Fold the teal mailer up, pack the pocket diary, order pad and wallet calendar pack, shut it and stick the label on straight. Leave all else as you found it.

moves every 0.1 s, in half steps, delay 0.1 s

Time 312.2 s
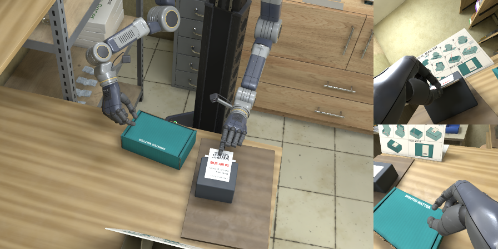C547 R474793529562578493479508403006t515532624i516562626m506544574r490540566l479539560e497755617 L547801504469560426511579560000t516457623i517445626m506457572r490460564l479461557e593768625

Lm500500497r500500497l501499498
Lt504471484i507533480m500500497l501499498
Lm500500497r500500497l500500498
L501504504m500500497r500500497l500500498
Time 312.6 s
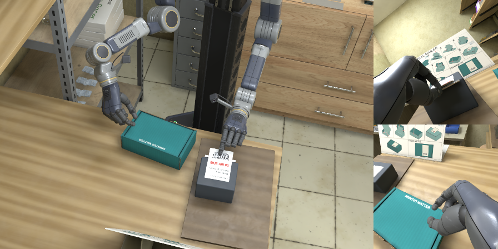C547 R474793529562578493479508403006t515532624i516562626m506544574r490540566l479539560e497756617 L546800504469560426511580560000t515456623i516446625m506456569r490460561l479460555e593768625

L501494504
L500482502m500500497r500499497l500499498
L500472500
L500462498
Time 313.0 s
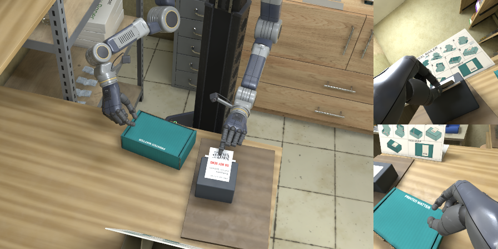C547 R474793529562578493479508403006t515532624i516562626m506544574r490540566l479539560e497756617 L546798503469560427511579560000t515456623i517447625m506456565r490460558l479460552e594768626

L499452494i507533480m500499498r499499499l500499499
L496446486
L494444483
L496444482t504473485r500498499
